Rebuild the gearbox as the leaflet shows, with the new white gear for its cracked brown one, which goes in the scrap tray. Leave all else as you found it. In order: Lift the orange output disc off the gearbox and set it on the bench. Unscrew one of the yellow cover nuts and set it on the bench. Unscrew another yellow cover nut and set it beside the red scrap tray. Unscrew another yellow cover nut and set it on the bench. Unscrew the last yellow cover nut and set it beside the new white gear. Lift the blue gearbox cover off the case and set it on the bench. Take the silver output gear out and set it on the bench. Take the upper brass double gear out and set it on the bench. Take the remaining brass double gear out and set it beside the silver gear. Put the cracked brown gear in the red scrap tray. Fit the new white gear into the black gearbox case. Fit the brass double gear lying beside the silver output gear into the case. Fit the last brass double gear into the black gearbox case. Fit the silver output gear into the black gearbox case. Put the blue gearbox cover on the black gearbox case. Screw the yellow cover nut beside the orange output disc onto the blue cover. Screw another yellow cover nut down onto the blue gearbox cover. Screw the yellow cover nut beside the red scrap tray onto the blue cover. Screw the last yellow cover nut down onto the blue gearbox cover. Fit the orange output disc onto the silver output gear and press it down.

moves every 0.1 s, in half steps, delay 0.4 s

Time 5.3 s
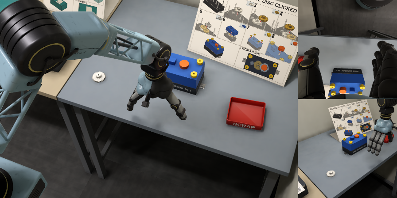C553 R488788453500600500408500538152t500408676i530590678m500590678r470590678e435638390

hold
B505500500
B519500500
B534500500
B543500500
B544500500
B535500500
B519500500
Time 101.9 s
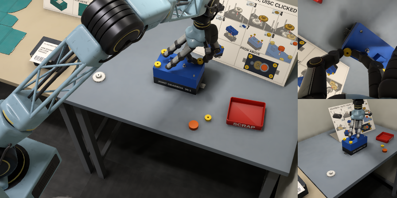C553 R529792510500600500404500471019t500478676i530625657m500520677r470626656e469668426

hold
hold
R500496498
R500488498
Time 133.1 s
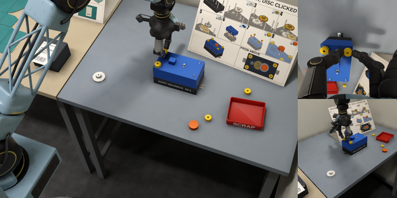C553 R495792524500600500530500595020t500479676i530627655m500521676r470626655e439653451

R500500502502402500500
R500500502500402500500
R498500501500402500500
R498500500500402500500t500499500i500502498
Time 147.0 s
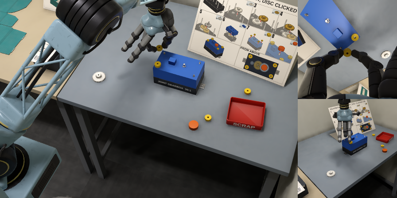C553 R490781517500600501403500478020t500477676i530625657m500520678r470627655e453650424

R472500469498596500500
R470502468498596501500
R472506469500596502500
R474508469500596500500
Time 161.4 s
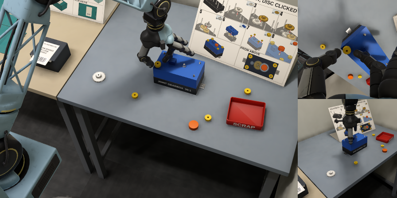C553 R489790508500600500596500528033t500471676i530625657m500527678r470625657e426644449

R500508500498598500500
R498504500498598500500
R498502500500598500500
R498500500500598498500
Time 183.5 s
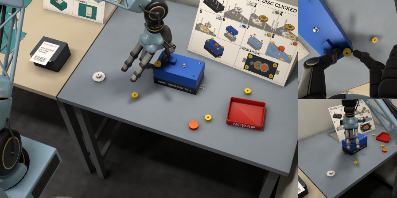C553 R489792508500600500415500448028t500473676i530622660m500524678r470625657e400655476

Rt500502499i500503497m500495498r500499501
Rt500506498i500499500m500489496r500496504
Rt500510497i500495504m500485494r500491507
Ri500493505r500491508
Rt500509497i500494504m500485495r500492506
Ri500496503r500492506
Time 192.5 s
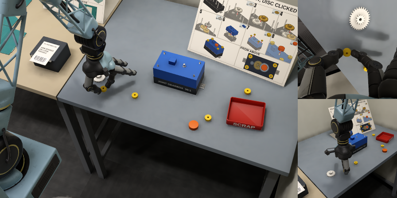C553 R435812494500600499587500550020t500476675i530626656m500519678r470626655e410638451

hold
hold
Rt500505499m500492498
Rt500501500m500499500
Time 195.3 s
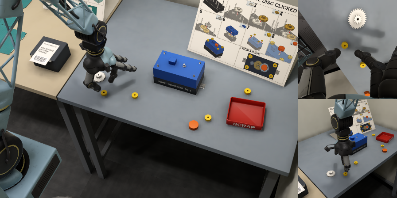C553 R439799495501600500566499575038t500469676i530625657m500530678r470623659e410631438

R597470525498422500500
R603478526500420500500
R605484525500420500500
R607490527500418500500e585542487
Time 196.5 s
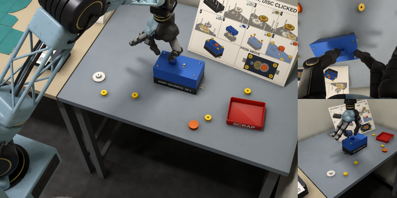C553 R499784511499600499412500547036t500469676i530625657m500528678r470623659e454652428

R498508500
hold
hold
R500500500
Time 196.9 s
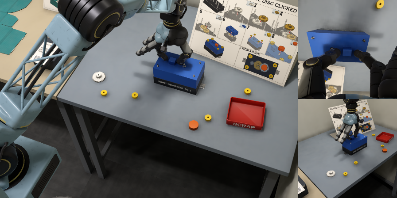C553 R503792512500600500408500538036t500469676i530625657m500528678r470623659e457656429

Rt500503500m500497500
Rt500505500m500495500
Rt500505500m500495500
Rt500505500m500495500
Rt500505500m500495500
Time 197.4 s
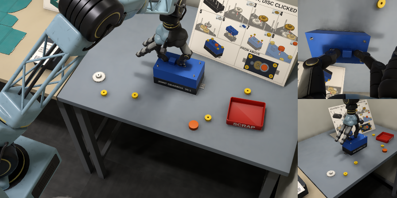C553 R503792512500600500408500539036t500469676i530625657m500528678r470623659e457656429

Rt500505500m500495500
Rt500500499m500498500
Rt500507497i500499501m500490496r500500499
Rt500515494i500496504m500477490r500497502
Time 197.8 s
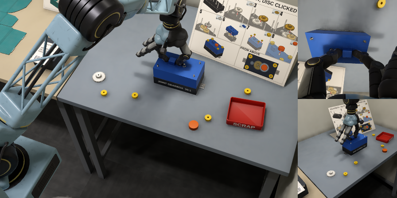C553 R503792512500600500408500539025t500474676i530625657m500523678r470623659e457656429

Rt500524490i500492507m500466483r500494505
Ri500491507m500466483r500493505
Rt500523490i500492506r500494504
Ri500492506m500466483r500496503
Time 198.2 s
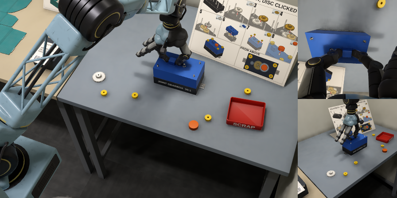C553 R503793512500600500408500539021t500476675i530624658m500520678r470620661e457656429

Ri500492505r500499501
Ri500492505
Ri500493505
Ri500492504
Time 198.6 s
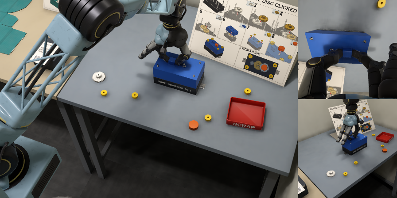C553 R503793512500600500408500539020t500477675i530614666m500520677r470607671e457656429

R500498500
Ri500499500r500499500
R500496500i500497501
Ri500495502
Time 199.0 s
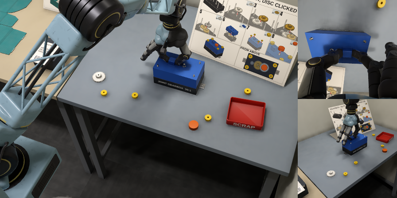C553 R503793512500600500408500539020t500477675i530605672m500520677r470609670e457656429

R500498500i500495503r500496502
Ri500495502r500493504
R500496500
R500490500t500522491r500494503
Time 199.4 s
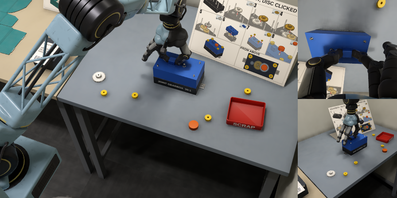C553 R503792512500600500408500539020t500477675i530599674m500520677r470607670e457656429

R500480500
R500468500
R498444500r500497501
R498422500
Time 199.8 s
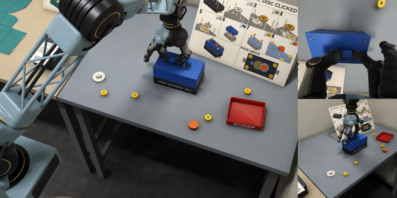C553 R503792512500600500408500539020t500477675i530594676m500520677r470600674e457655429

R500402498
R500396498r500498501
R488416473
R468450435
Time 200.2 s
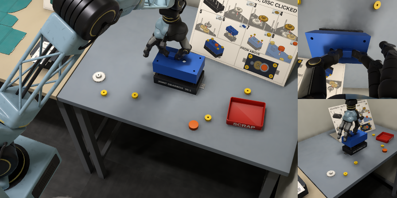C553 R503781512500600500408500539020t500477675i530594676m500520677r470596676e453650426

R460494408
R456532406
R462566417
R469584431
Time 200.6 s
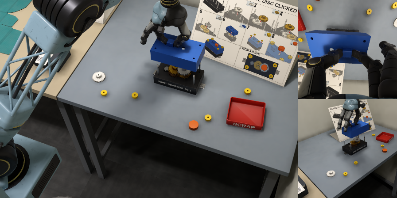C553 R500764505500600500408500539020t500477675i530594676m500520677r470595676e444641419

R477596449e526516494
R483604465
R490596479500498500500
R494582490
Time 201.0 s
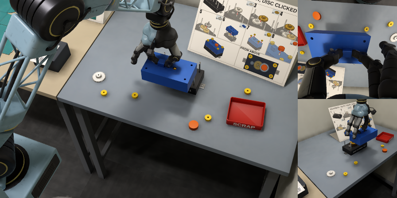C553 R492776487500600500408500539020t500477675i530594676m500520677r470594677e440636411

R499560498
R500542498
R500522498
hold
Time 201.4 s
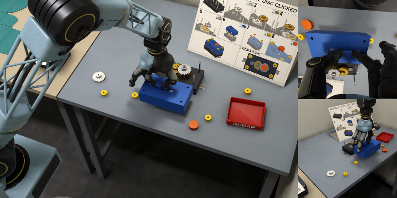C553 R489796482500600500407500538020t500477675i530594676m500520677r470594677e448643414

hold
Rt500520492m500469485
Rt500509497m500485495
Rt500499500m500499500
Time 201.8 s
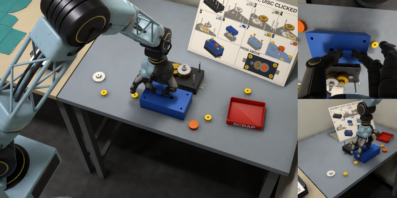C553 R490803482500600500407500538020t500477675i530594676m500520677r470594677e451646416

R498500500m500501500
hold
R500500500t500500499m500501500
Rt500499500m500501500
Rt500494500i500506497m500506500r500506497
Rt500492500i500518491m500509499r500517491
Ri500520489m500508500r500523486
Rt500497500i500519488m500504500r500521486
Ri500513490r500514490
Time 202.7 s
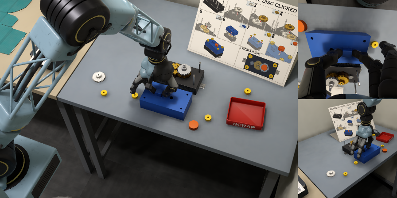C553 R489803482500600500407500538025t500474675i530594676m500522678r470594677e451646416

Ri500511491m500499500r500509493
R500482500r500505496
R500460500
R498460500i500502498r500501499
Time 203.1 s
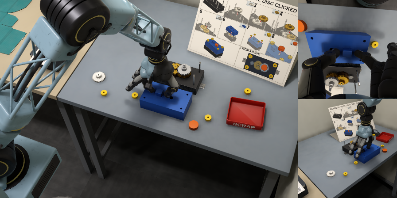C553 R489803482500600500407500538040t500467675i530615665m500530678r470617663e451646416

R498482500
hold
Rr500502498
R500498500r500502498
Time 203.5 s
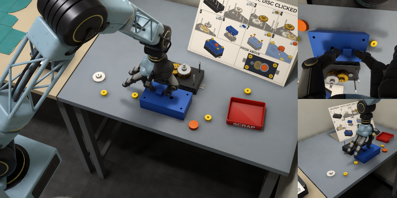C553 R489797482500600500407500538039t500468675i530624658m500529678r470624658e448643414

Rt500496503m500505502
Rt500479506m500522505
Rt500461506m500543504r500503497
Rt500448500m500552499
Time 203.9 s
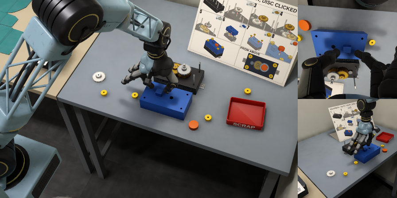C553 R489796482500600500407500538039t500468675i530624657m500529678r470623659e448642414

Rt500459496m500542495
Rt500475495
Rt500485495
hold
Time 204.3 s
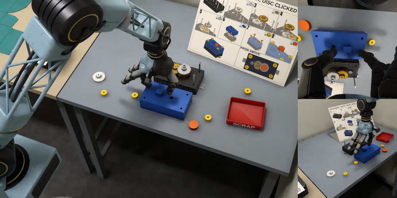C553 R489796482500600500407500538090t500444682i530624657m500558683r470622659e448642414

Rt500495498m500499500r500502498
R500490500t500502499m500496500
R500476500t500507499m500492500
R505468505500512500500t500509500m500490500
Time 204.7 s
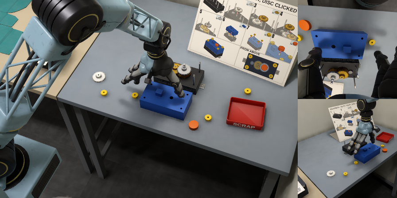C553 R489796482500600500407500538152t500411677i530624657m500590678r470622659e448642414

R510472511500530500500t500510499m500490499
R516482518500540500500t500510500m500490500
R522488522500540500500m500490500
R522490522500540500500t500507500m500489500
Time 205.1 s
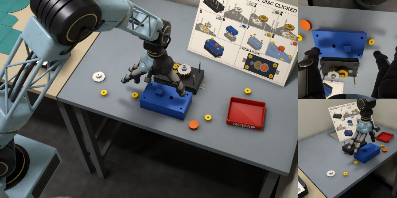C553 R489793482500600500408500539147t500413676i530624657m500584678r470621660e446641413

R524492522500540500500t500506500m500488500
R521494523500540500500t500507499m500488500
R523496524500540500500t500507499m500489500
R523496524500540500500t500508499m500489500
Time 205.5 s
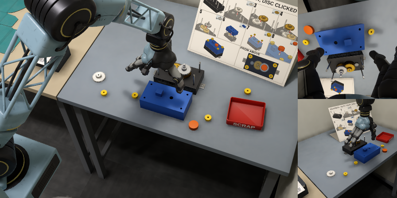C553 R493789486500600500422500563125t500424676i530624657m500571678r470621660e444641417

R523496524500540500500t500508500m500488500
R523496524500540500500t500509500m500488496
R523496524500540500500t500509500m500488491
R524498522499540498500t500510500m500489487
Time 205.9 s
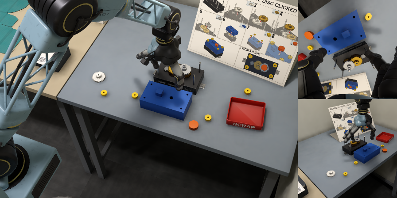C553 R498788491500600500445500583103t500431676i530624657m500558678r470621660e445643422

R523498524500540498500t500510500m500490486
R523498524500540500500t500509500m500490490
R524496522500540500500t500510496m500490495
R521498523500540498500t500511491m500492498
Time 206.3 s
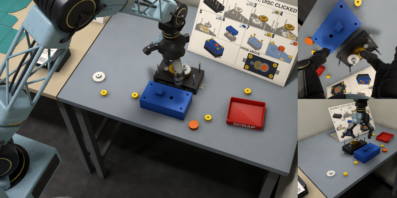C553 R503787496500600500473500596079t500440676i530624657m500542672r470621660e445645428

R522498522500540498500t500511486m500497499
R522498522500538500500t500511485m500497500
R522500520500534500500t500510489m500498500
R516502518500528498500t500509494
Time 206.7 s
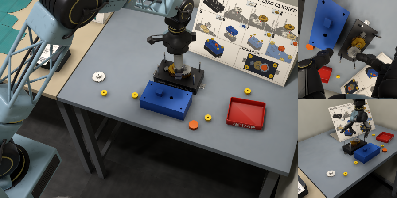C553 R508787501500600500503500600055t500451674i530624657m500530661r470621660e445648434

R511500513500524498500t500507499
R508498508500516500500t500498503m500499499
Rm500499500r500504496
Rt500503500m500500501
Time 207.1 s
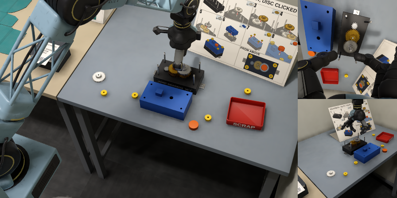C553 R513787506500600500530500595037t500466658i530624657m500526660r470621660e446651439

Rm500500501
Rr500505496
R500518500
R500546500r500503497
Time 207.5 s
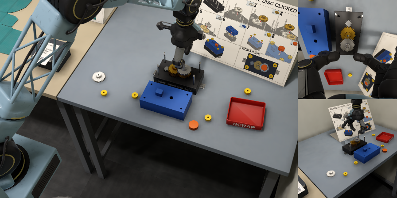C553 R514787507500600499539501592036t500467660i530624657m500525660r470622660e446652440

R500564502
R501564502
R500548500
R500530498
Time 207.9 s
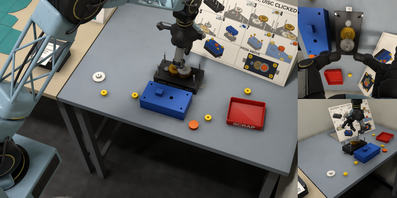C553 R514789507500600500539500592031t500472658i530624657m500525661r470625657e447654442

R499514498
Rm500500499
hold
hold
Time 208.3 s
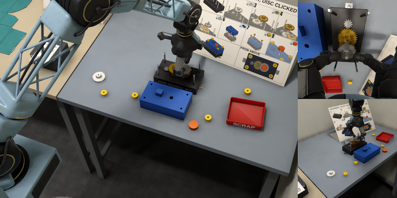C553 R514800507500600499539501592030t500472658i530624657m500525661r470625657e450658444

hold
hold
R500500500t500504500m500496500
R500502500t500505500
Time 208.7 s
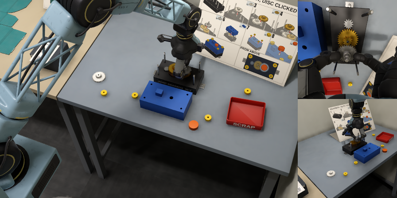C553 R514802507500600500539500592030t500472658i530624657m500525660r470625657e451659445

Rm500495500
Rt500504500m500496501
Rm500496500
Rt500503500m500496500
Rt500498500m500495500
Rt500500499m500499499
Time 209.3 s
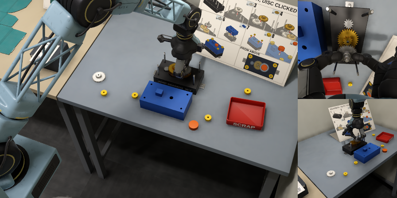C553 R514802507500600500539500592021t500477658i530624657m500521660r470625657e451659445

Rt500504497i500496503m500493496r500495504
Rt500509496i500494505m500488493r500493506
Rt500510495i500492506m500485492r500493506
Ri500492506r500492506
Rt500508497i500492506m500488495r500492506
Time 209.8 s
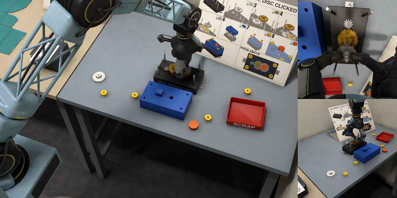C553 R514802507500600500539500592017t500477657i530624657m500517659r470624657e451659445

Rt500504499i500492505m500493498r500492506
Ri500492505m500494498r500492505
Ri500492505r500492505
Ri500493504r500492505
